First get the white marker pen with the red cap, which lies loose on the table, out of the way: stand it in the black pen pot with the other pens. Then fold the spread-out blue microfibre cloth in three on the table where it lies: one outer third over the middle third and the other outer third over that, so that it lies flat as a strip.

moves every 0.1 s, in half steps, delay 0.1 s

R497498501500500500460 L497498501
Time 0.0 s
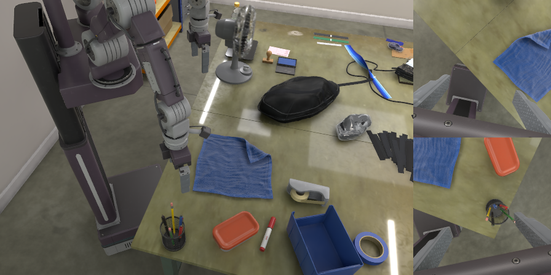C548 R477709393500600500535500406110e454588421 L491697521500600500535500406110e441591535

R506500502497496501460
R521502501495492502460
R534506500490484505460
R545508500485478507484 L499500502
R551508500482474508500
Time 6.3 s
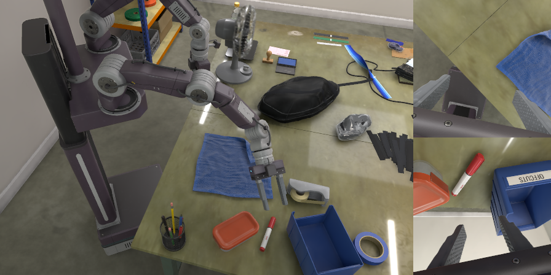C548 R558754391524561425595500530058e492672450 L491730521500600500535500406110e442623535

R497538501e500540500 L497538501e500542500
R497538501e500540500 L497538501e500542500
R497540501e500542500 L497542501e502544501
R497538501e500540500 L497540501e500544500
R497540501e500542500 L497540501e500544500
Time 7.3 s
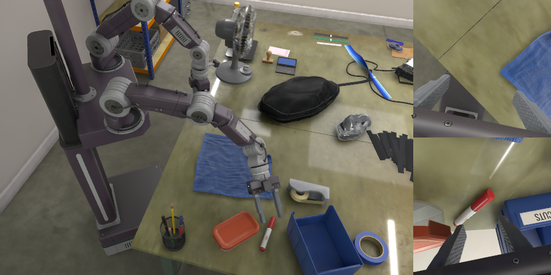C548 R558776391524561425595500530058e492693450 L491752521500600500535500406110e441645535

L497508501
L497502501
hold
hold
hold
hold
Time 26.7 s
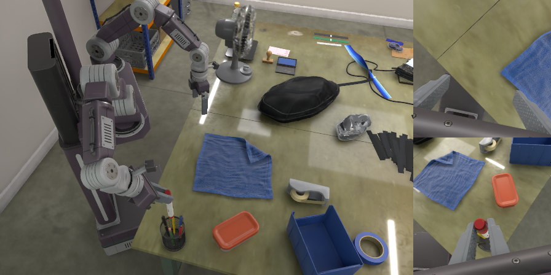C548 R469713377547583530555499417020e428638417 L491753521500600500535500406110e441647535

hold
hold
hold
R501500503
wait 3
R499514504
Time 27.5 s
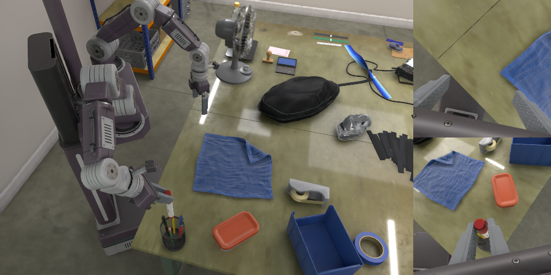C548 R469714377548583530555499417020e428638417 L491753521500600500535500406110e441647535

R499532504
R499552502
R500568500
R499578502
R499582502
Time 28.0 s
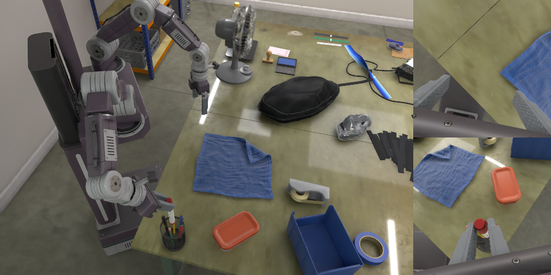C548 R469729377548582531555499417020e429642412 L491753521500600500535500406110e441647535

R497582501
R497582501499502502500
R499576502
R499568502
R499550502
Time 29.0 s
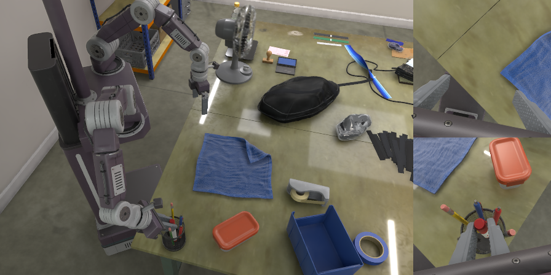C548 R469757377547583530555499416020e430655401 L491753521500600500535500406110e441647535

hold
R499498502500500500510
R499498502500500500507
hold
hold
hold
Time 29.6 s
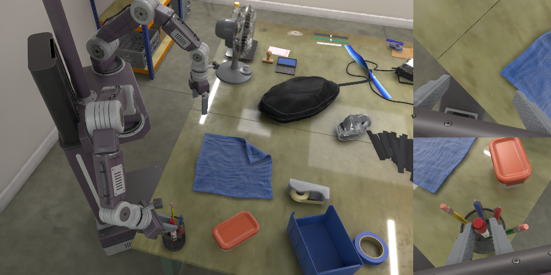C548 R469757377547583530555499416027e430655401 L491753521500600500535500406110e441647535

hold
hold
hold
hold
hold
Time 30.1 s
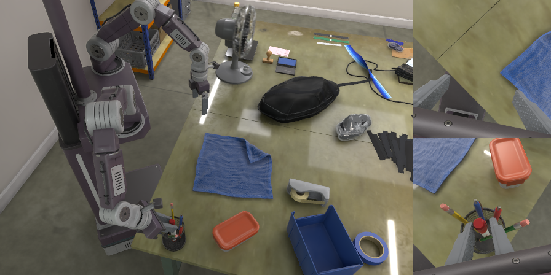C548 R469757377547583530555499416027e430655401 L491753521500600500535500406110e441647535

R496478500 L500502500500502500460
R493454497 L503506497500502500460
R489426494499504502500 L504508495500504500460
R490410498501510503500 L504508495500506500460
R506416519502516507500 L505508493500508500460
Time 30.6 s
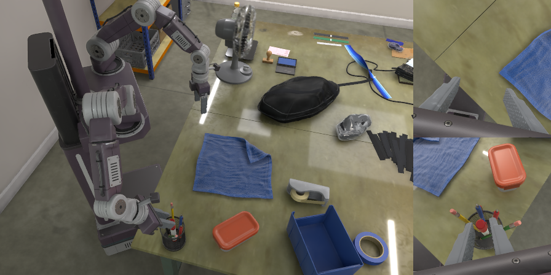C548 R467743376547583528551500414027e428647407 L491754520500600500532501405068e442648534

R529434543503522510500 L505510493498508499467
R554466563504528512500 L507512492498508499500
R568496576504530512500 L510512491500510500500
R570514582503528514500 L511514489500510500500
R568516581503528514500 L509516486500512500500
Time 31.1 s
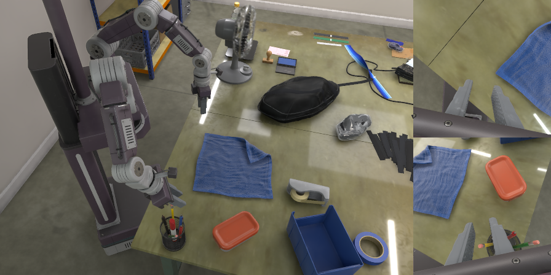C548 R479736390544588520531506405027e433636421 L493757517500600500525500403035e444651533

R568516581502530511500 L507518486500512500500
R568516581502530511500 L507518488498512499500
R568514581504530512500 L508516490498512499500
R568514581504530512500 L509516488501514498500
R568516581502530511500 L509518488501514498500
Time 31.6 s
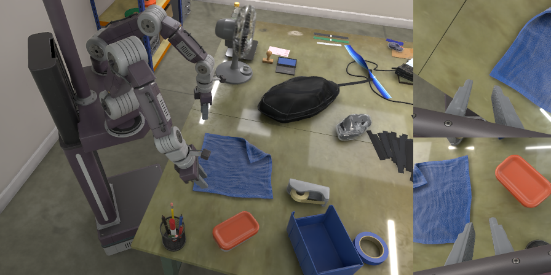C548 R500741413536593509500510401027e445630437 L496763513500600500512500401035e448657530

R567514578502528511500 L507518488498512499500
R563514577504526512500 L507518488498512499500
R561512572503526510500 L506518489500512500500
R560512569503526510500 L506520489500512500500
R560512574503526510500 L506520489500512500500
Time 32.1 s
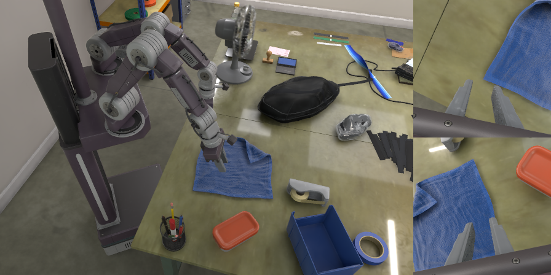C548 R515745430527596503476510404027e455632445 L498768510499600500502500400035e449662528

R563514577504526512500 L505520491498512499500
R564516579504528512500 L505520491499512497500
R566516582504530512500 L505520491501512498500
R566518582502530511500 L503520493500512500500
R564530579502530511500 L502520494500512500500
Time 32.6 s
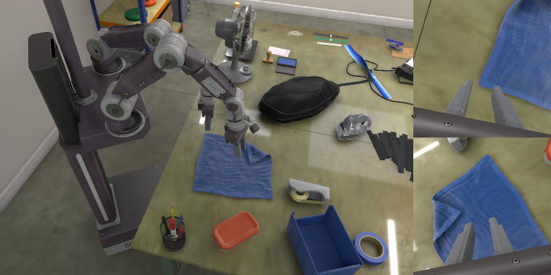C548 R535750453515599499448507415027e473644458 L500774507500600500489500401035e452669526

R560544574504530512500 L501520496500510500500
R550566561504530512500 L501520496
R538582548504528512500 L500518496498502499500
R522592532503526510500 L499516497
R511592517502522507500 L498512499
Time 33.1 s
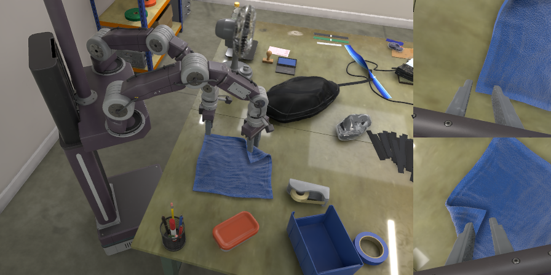C548 R547768468502600499427501432027e489669465 L501780506500600500484500401035e453673525

R502574505501514503500 L497508501
R497550501502506501500 L497506501
R498526499
R498508499 L497500501
hold
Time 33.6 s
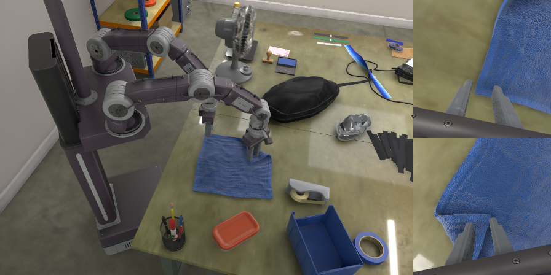C548 R548781469500600500422500437027e492680466 L501782506500600500484500401035e454675525

hold
hold
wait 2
L496496500
R496496500
hold
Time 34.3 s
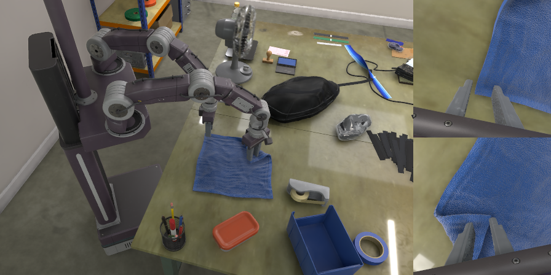C548 R547780469500600500422500437027e492680466 L501781506500600500484500401035e454674525

hold
hold
R498512499500500500513 L499512502
R499526497 L499526502
R499528497 L499528502
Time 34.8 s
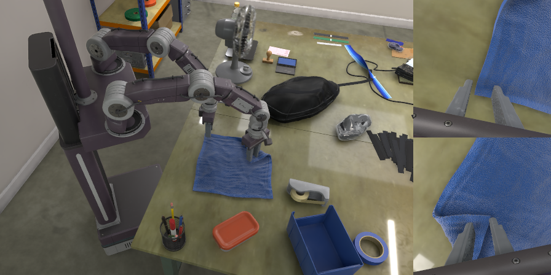C548 R547783468500600500422500437036e492682465 L501784506500600500484500401035e454677524

R498522499 L499522502501500498500
L499510502
L497502501
hold
R498502499
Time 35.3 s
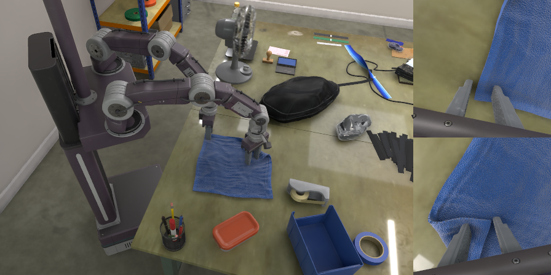C548 R547786468500600500422500437040e493685465 L501787506500600500484500401035e455679524

hold
hold
R497500501500502500493 L497502501502500501493
hold
L497502501500500500500
R496500499499500502493 L497502501500500500493
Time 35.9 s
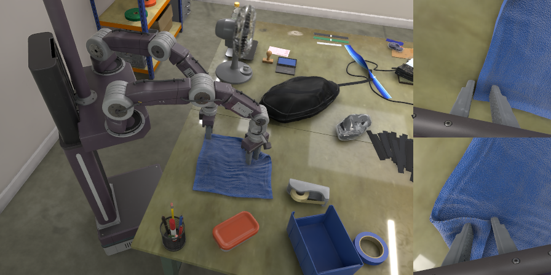C548 R548786468501600501422501438033e493685465 L501787506500600500484500401028e455679524

hold
R496500500498500499493 L497502503500500500493
hold
R497500501500500500493 L497502503500500500494
hold
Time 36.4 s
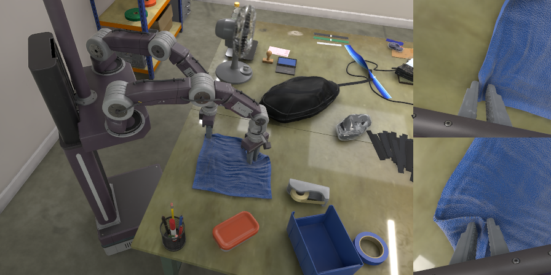C548 R548786468501600500422501438013e493684465 L501787506500600499484499401008e455679524

R497500501499500502495 L497502501502500501497
hold
R496500500500498500497 L497502501
hold
L497502501500500500497
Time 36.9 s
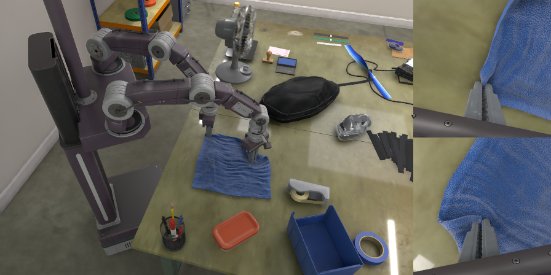C548 R547786468500600500422501437004e493684465 L501787506500600500484500401005e455679524

hold
hold
R499486502499496497500 L498488499498500499500
R505472504500490494500 L497472497496500499500
R519454511502482490500 L496456488493500497500
R531444520502478488500 L493444478491502497500
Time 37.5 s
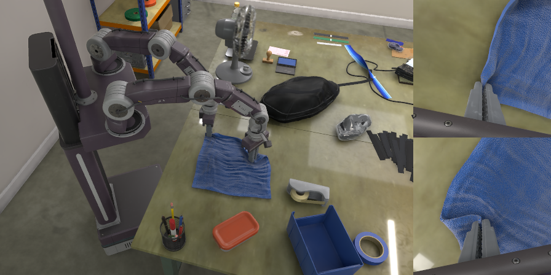C548 R549783469503600501426503433004e492679466 L501783505500600498484498401004e454674525

R546444526502476488500 L489444466490502498500
R556450527503474486500 L490450453488502498500
R563462521504472484500 L490460441488502498500
R559472507504472482500 L488472429485502499500
R539488480504472482500 L486486422485500499500
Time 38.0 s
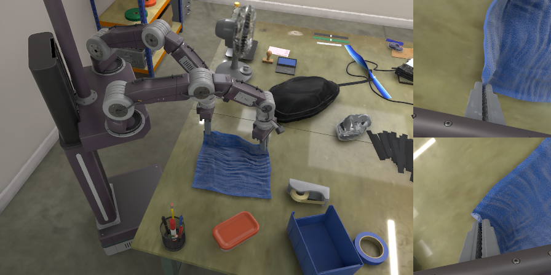C548 R563770474515599505444513418004e492683466 L499771493503599488482489402004e449666522

R518502458504470482500 L484502423486502497500
R501518445504470482500 L485520431484502496500
R492530441503472482500 L488532440484502496500
R490542453502472484500 L491542454486502497500
R492544469501474485500 L494546470488500498500
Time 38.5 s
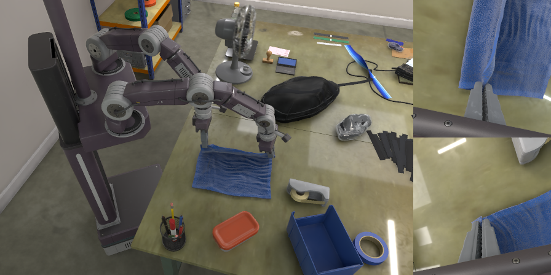C548 R566775462527595515471523407004e492679455 L496775475505597476480477405004e448671516

R496538483500480489500 L497538486490500498500
R496524494501488492500 L497526497492500499500
R496512500 L496514500
R497500501501496498500
L497498501
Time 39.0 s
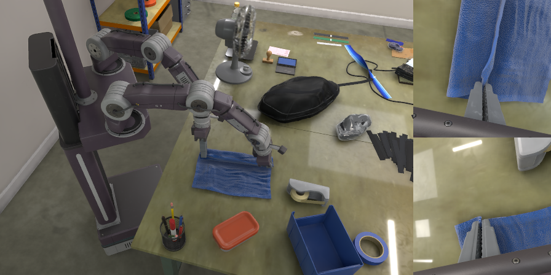C548 R565783459532593519484525405004e492682452 L496783471505595470480472406004e450676515

hold
R497498501500500500532 L497498501498500499536
hold
hold
hold
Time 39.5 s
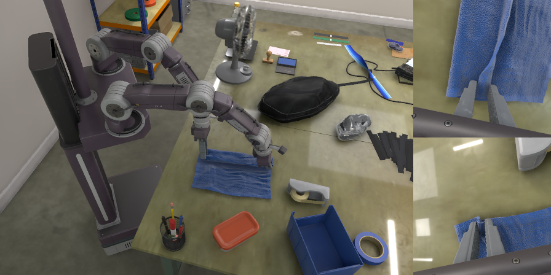C548 R565782459531593520485525404036e492682452 L496783471506595470480471406040e450676515

R498496499 L497494501
R498486495 L496478494
R495476485 L491460490
R488466470497500501500 L475440499
R480466456494500504500 L457426512
